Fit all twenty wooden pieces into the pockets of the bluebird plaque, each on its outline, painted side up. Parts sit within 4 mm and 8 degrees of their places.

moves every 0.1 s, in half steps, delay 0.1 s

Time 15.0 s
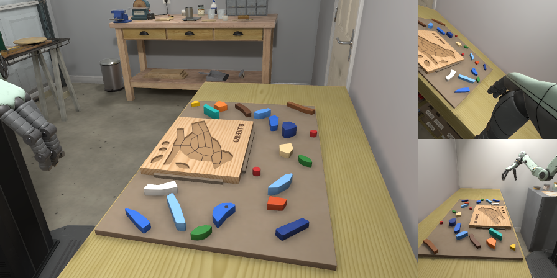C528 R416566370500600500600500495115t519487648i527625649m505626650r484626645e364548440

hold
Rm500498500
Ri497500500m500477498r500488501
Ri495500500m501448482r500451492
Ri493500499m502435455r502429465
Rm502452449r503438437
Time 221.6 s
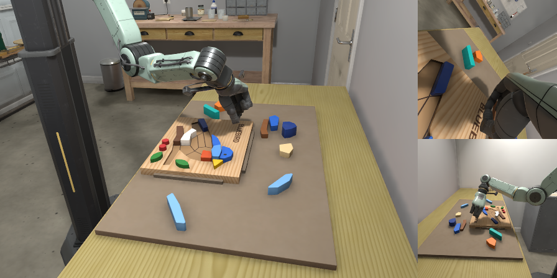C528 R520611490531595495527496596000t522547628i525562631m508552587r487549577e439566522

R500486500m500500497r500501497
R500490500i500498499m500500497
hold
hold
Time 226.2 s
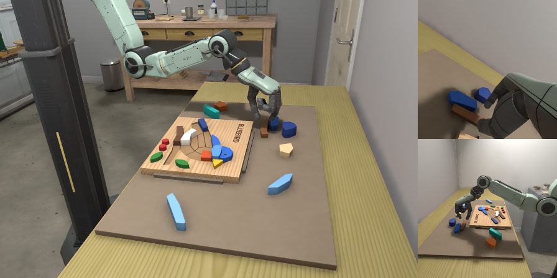C528 R541608493503600499593497464014t520533649i520579650m508552589r487548579e437573540

R500500500
hold
hold
R500512500
R500526500500502500500
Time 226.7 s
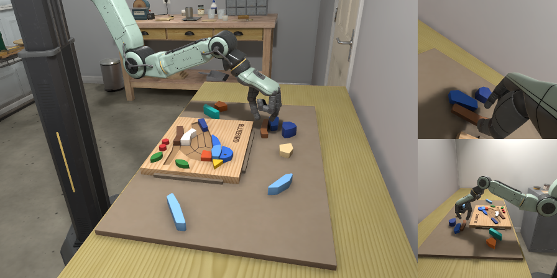C528 R541609493504600499593496464014t520533649i520579650m508552589r487548579e436573541

R500536500
R500538500
R500528500
R500516500
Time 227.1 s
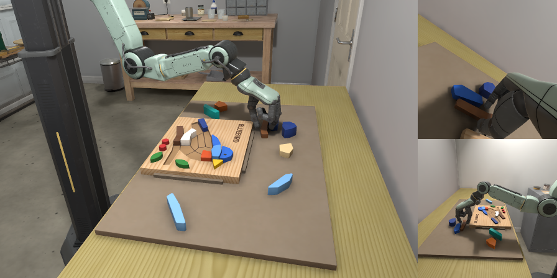C528 R541617493503600499593497463014t520533649i520579650m508552589r487548579e435574541

R500508500
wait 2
Rt500502500i500498500
Rt500505500i501495500
Rt500505500
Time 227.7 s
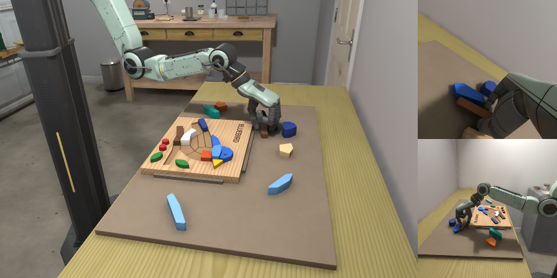C528 R541618493503600499593496463012t520534649i520579650m508552589r487548579e435574541

Rt500505500i501495500
Rt500505500i500495500
Rt500502499i500498499
Rt500506498i500494498m500500498r500500498
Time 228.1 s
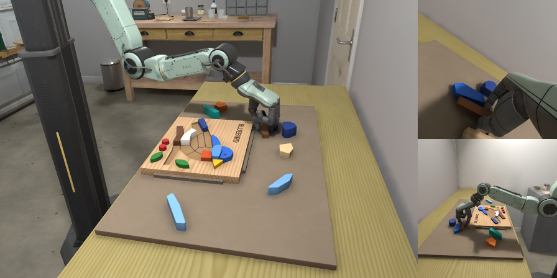C528 R541618493503600499593496463006t520538649i521574651m508552589r487548579e435574541

Rt501509497i502491497m500500496r500500496
Rt501510497
Rt501510497i502490497m500500496r500500496
Ri501490497m500500496r500500497
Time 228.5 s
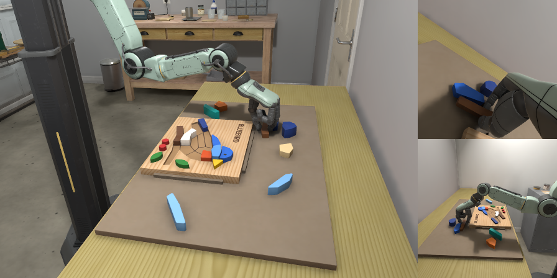C528 R541618493503600499593496463005t520539648i522574650m508552586r487548576e435574541

Rm500500496r500500497
Rm500500496r500501497
R500498500
R500492500m500500496r500501497
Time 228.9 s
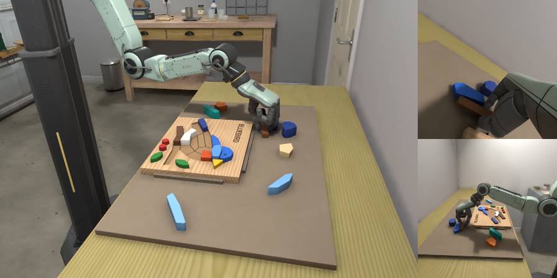C528 R541618493503600499593496463005t520539648i521574650m508553581r487549572e435574541

R500482500
R498468501497498499500m500500497r500501497
R498456501500496500500m500501498
R494452500500490500500
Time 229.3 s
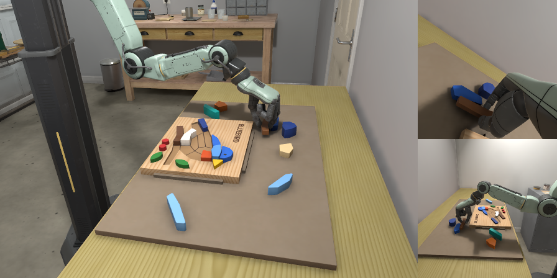C528 R541613493504600498593496464005t520539648i521574650m508553577r487550569e436574541

R491454497500484500500m500501499r499502499
R486472496500478500500
R484490495500472500500
R481500493501468502500
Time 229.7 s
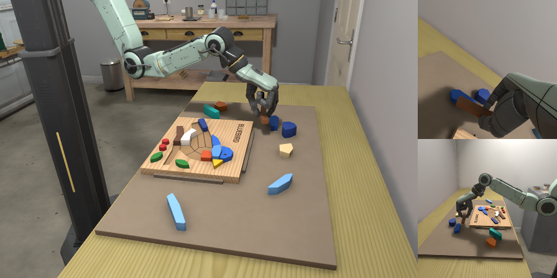C528 R539605492504600498597495478006t520539648i521574650m508554576r486552567e435573538

R481500493500466500500
R479500494502466499500
R477500493503466501500
R479500492500466500500
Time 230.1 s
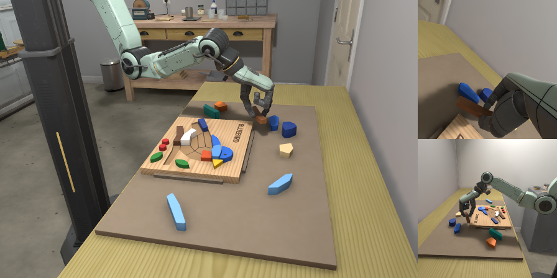C528 R534605491505600500600495504006t520539648i521574650m508554576r486552567e435572534

R481500493500466500500
R479500494503466501500
R479500494503466501500
R479500494500466500500
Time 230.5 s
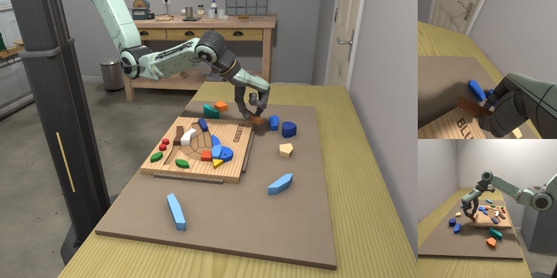C528 R529605489504600501595495530006t520539648i521574650m508554576r486552567e437570528

R479500494500466500500
R479498492500466500500
R479500494501466502500
R479500494501466502500
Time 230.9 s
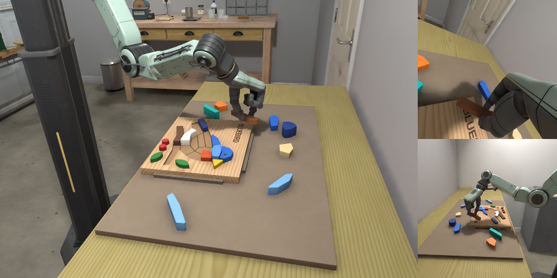C528 R525605488504600502584495554006t520539648i521574650m508554576r486552567e439567523

R479500494501466502500
R482500495500468500500
R484500495500470500500
R486502496501476502500
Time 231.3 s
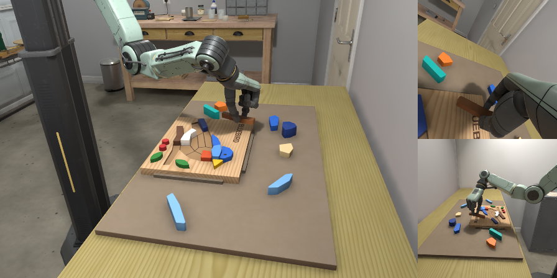C528 R520605487504600503567495574006t520539648i521574650m508554576r486552567e442563518

R489506497503482501500
R491514499501488502500
R495522497500492500500
R498524501500496500500
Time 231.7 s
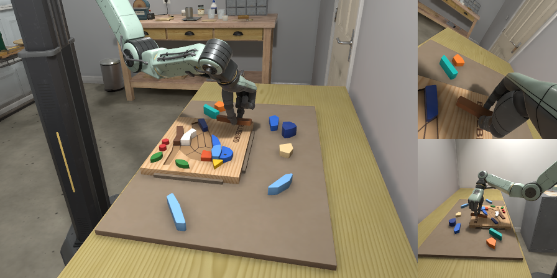C528 R518607486503600504557495582006t520539648i521574650m508554576r486552567e443561516

R498520501500498500500
R498512501
hold
hold
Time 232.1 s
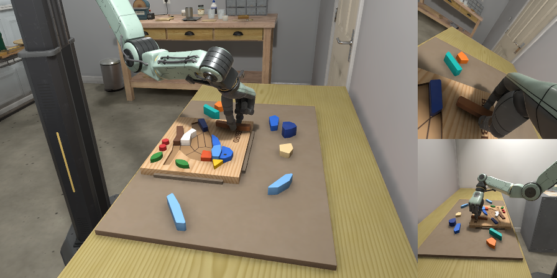C528 R518611486503600504556495583006t520539648i521574650m508554576r486552567e443561516

R500502500
R500504500
R500504500
R500502500500498500500
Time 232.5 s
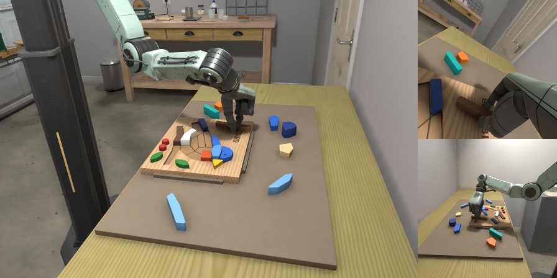C528 R518612486503600504556495583006t520539648i521574650m508554576r486552567e443561516

hold
R500500500
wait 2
R500502500t500507499i501492498
R500504500t500502499i500497499
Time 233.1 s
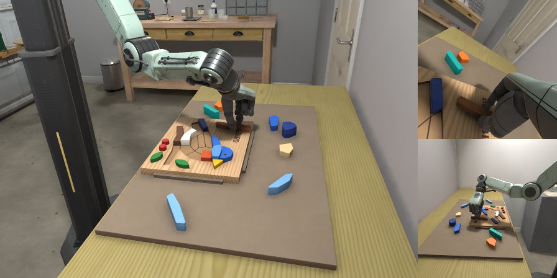C528 R518612486503600504555495583006t520539648i521574650m508554576r486552567e444561516

Rt500499500i500501500
hold
Ri500501500
Rt500499500i500501500
Rt500497500i499503500
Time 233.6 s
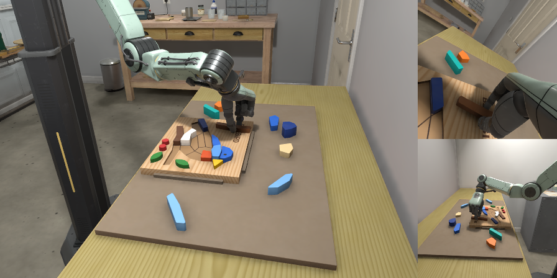C528 R518612486503600504555495583008t520537648i521576650m508554576r486552567e444561516

R500496500t500495500i499504500
R500490500t500497500m500500502r500499502
R500480500t500498500i500502500m500501505r500498506
R500470500t500499500m500500507
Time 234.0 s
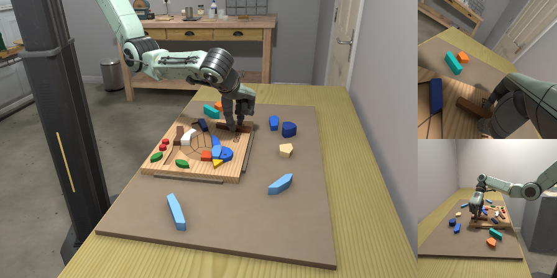C528 R518610486503600504555495583014t519533648i520580650m508554578r486551570e444561516

R500468500m500497507r501499506
R500472500m499498507r501499506
R501482502m499499506r501499505
Rm500501504r500499504
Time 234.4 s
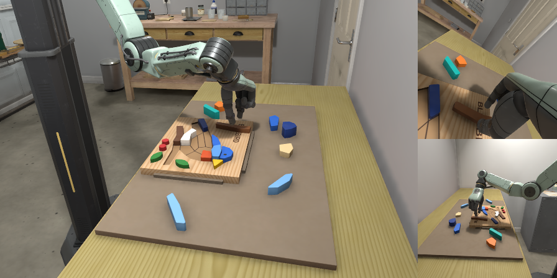C528 R518604486503600504555495583014t519533648i521580650m508552587r487549577e444560516

hold
Rm500500502
hold
Rt500497501i499504501
Rt500486502i499516502
Rt500472502i499530501
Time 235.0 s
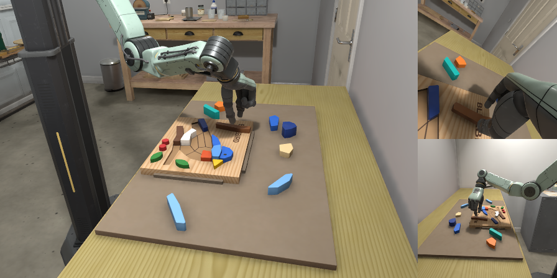C528 R518604486503600504555495583017t519531649i520582651m508552590r487549579e444560516

Rt501466500i500534499
Rt500468497i500529496
Rt500479497
hold
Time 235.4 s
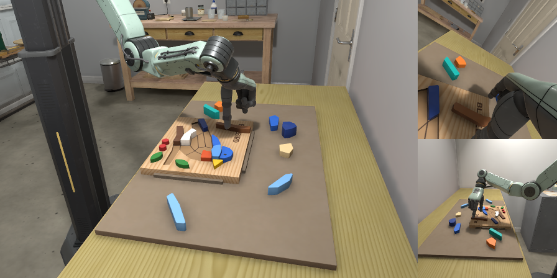C528 R518604486503600504555495583073t520494649i520620650m508552590r487549579e444560516

hold
hold
R498500501500506500500t500504501i500498500
R498498501500512500500t500508501i500495500
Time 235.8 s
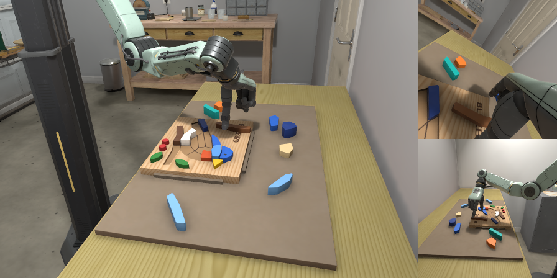C528 R518604486503600504556495583079t519487647i520620650m508552590r487549579e444561516

R498498501500518500500t500511501i500492500
R500500500500524500500t500511501i500495499
R498500501500530500500t500511500i500497498
R499500503500536500500t500511500i500496499
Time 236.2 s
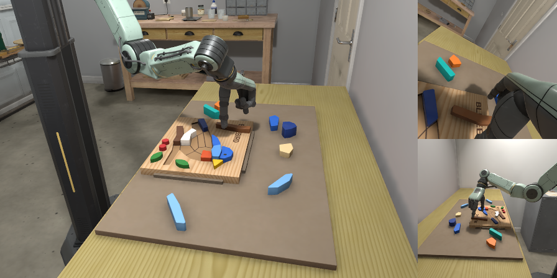C528 R518604486503600504568495573062t519500649i520610651m508552590r487549579e439565519

R499500503500538500500t500510499i499493500
R498500501500536500500t500509495i500491496
R498500501498536501500t501510487i500489490
R498500501498538501500t502510483i501490486
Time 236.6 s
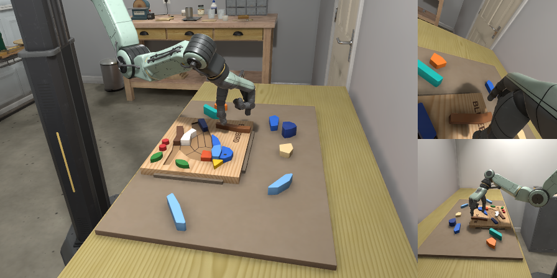C528 R517604486504600503586495551044t520513646i519600648m508552590r487549579e433570526

R499502503500538500500i502491484
R499500503499538498500t501506491i502492489
R499500503499536498500t501507496i502491494
R498500501500536500500t500509498i501491499
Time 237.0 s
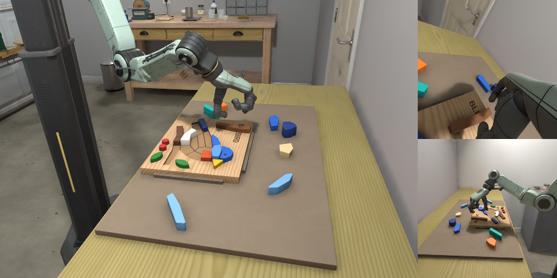C528 R517604486505600501597495523028t522523630i522588631m508552590r487549579e428574533

R498500501500538500500t500508499i500495500
R500500500498538501500t500501501i500501500
R499502503498536501500t501500499i501495499m500500498r500500499
R499500503500536500500t500497500i500498500m500501500r500500501
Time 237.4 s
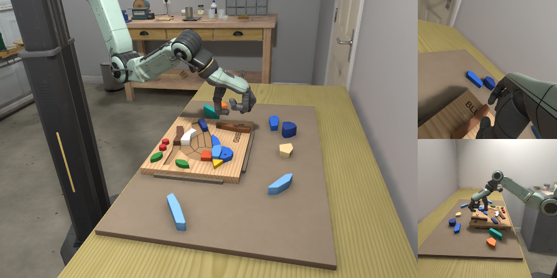C528 R517604486504600500600496494018t522530629i523583630m508552590r487549579e424577539

R499500503500536500500t500502499
R498500501498538501500i500499500r500500501
R498500501498538501500t501508498i501493498m500500497r500500497
R498500501500536500500t500501500i500501500m500499500r500499500
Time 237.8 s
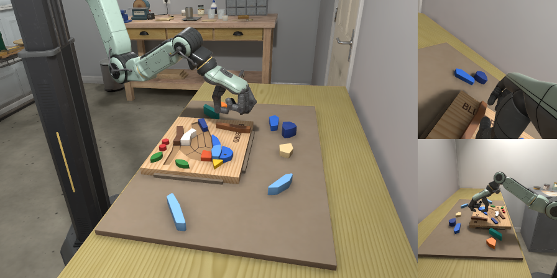C528 R516604486504600499594496466016t522531628i523579630m508553590r487549580e421579544

R501500502500536500500t500501501i500502501m500500501
R501500502500538500500m500500502r500500502
R498500501498538501500
R498500501498536501500
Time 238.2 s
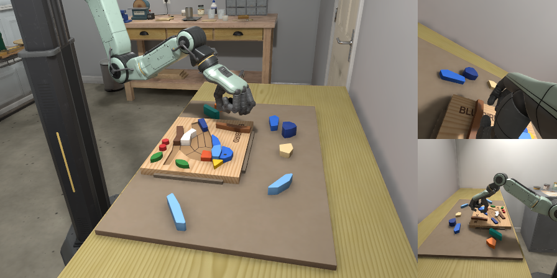C528 R516604487504600498580496440014t522533629i523580631m508553590r487548580e421579547

R499500503500536500500
R499500503500538500500
R500500500500538500500
R500500500501536502500
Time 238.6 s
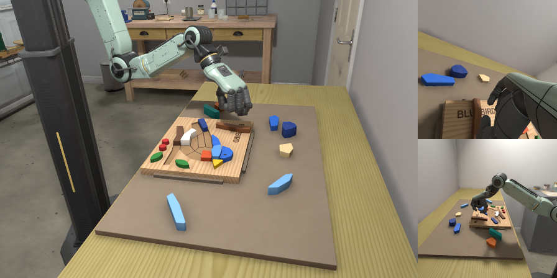C528 R516604487503600497560496420014t522533629i523580631m508553590r487548580e422579549

R501500502501536502500
R501500502498538501500
R500500500498538501500
R498500501500536500500
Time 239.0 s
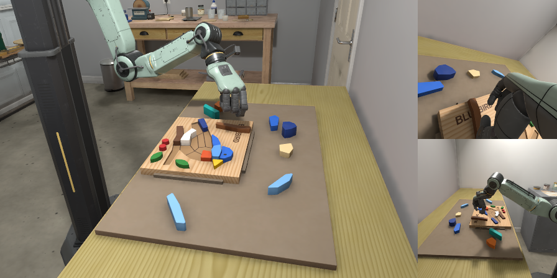C528 R515604487502600496534495406014t522533629i523580631m508553590r487548580e427578549

R498500501501536502500
R501500502501538502500
R500500500500538500500
R500500500500536500500
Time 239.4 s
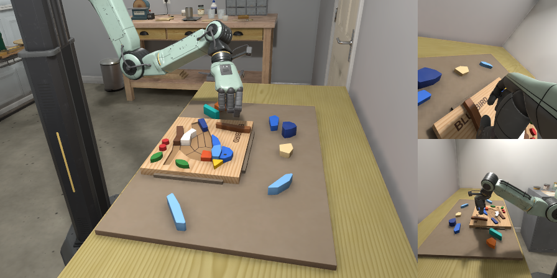C528 R515604487500600496505496400014t522533629i523580631m508553590r487548580e434576548

R501500502501536502500
R498500501501536502500
R498498501500534500500
R500500500500532500500
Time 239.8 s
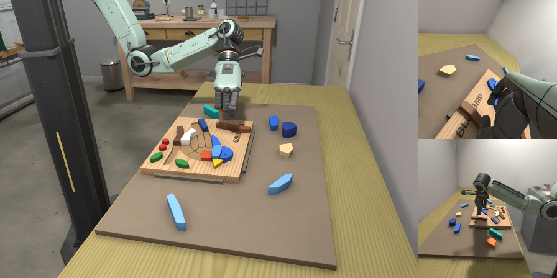C528 R515604487499600496477496403014t522533629i523580631m508553590r487548580e441573547

R500502500501526502500
R500502500501520502500
R500506500500514500500
R500510500500510500500
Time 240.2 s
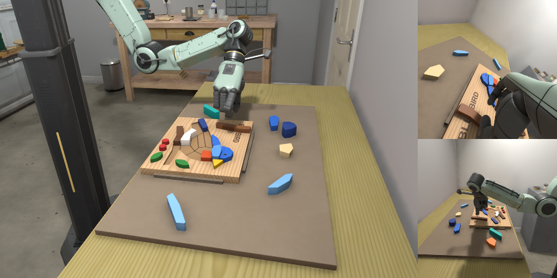C528 R515605487498600496460496409014t522533629i523580631m508553590r487548580e446570546

R500510500
R500510500502502499500
hold
R498502501500500500500
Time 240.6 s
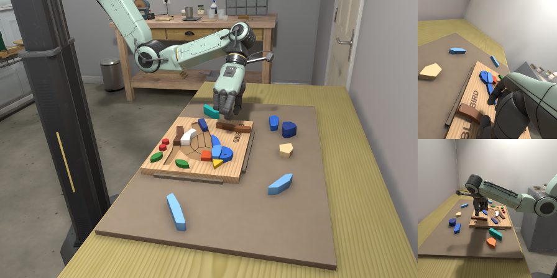C528 R515607487498600497456496410014t522533629i523580631m508553590r487548580e446570545

hold
hold
R500510500500502500500
R500522500500504500500
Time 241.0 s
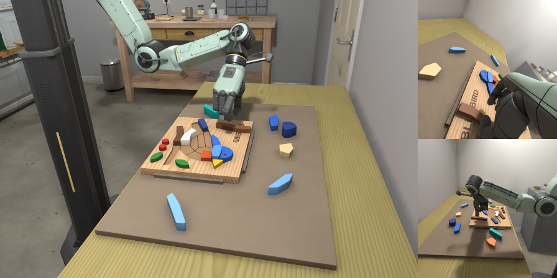C528 R515607487498600497456496410014t522533629i523580631m508553590r487548580e446570546

R500532500
R500532500
R500524500
R500514500
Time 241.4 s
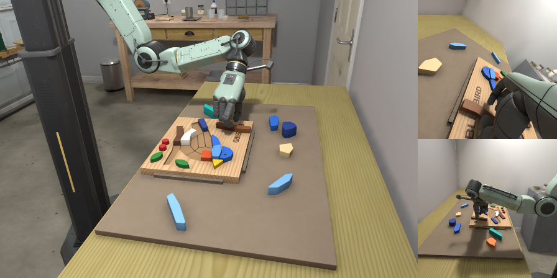C528 R515614487498600497455496411014t522533629i523580631m508553590r487548580e445571546

hold
R500502500
hold
hold
Rt500502500i500498500
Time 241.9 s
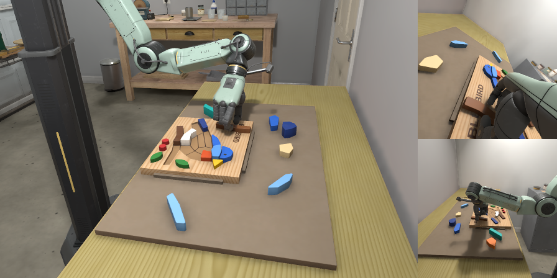C528 R515615487498600497455496411014t522533629i523580631m508553590r487548580e445571546

Rt500505500i500495500
Ri500495500
Ri501495500
Ri501495500
Rt500501500i501495500
